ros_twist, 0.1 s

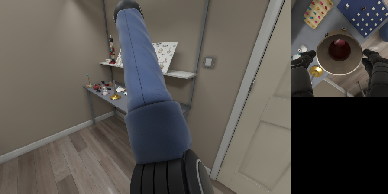R 463 -1041 1017, 0 0 -100, -23 97 0, 143, tips 0 -84 177, 15 82 178, -15 82 178. Base. Head -72 22. Camera 82 -97 1284, 28 -88 -39, -95 -31 0

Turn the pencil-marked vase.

twist: {linear: {x: 0.000, y: 0.000, z: 0.000}, angular: {x: 0.00, y: 0.00, z: 0.00}}
gripper: {position: 0.137}
thumb: {thumb_x: 0.000, thumb_y: 0.049, thumb_z: 0.000}
index: {index_x: 0.000, index_y: -0.045, index_z: -0.002}
middle: {middle_x: 0.000, middle_y: -0.040, middle_z: 0.000}
cmd_vel: {linear: {x: 0.000, y: 0.000}, angular: {z: 0.00}}
head: {pan: 0.00, tilt: 0.00}
